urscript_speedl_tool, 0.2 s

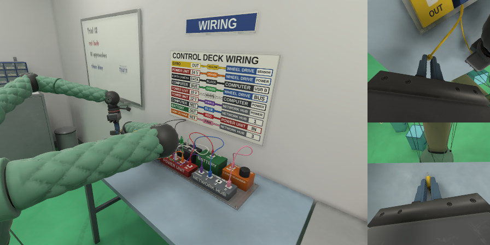R -362 562 886, -36 65 -67, -88 -1 47, 11. L -390 484 1111, 13 99 -11, 10 -12 -99, 10. Base. Camera 587, 1 34 94, 100 -4 0

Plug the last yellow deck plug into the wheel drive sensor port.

speedl(in_tool([0.098, -0.029, -0.162, -0.16, -0.51, -0.33]), a=5) # right
rq_move(255) # right
speedl(in_tool([0.000, -0.002, 0.001, 0.00, 0.00, 0.00]), a=5) # left
rq_move(255) # left
set_base([0.000, 0.000, 0.00])
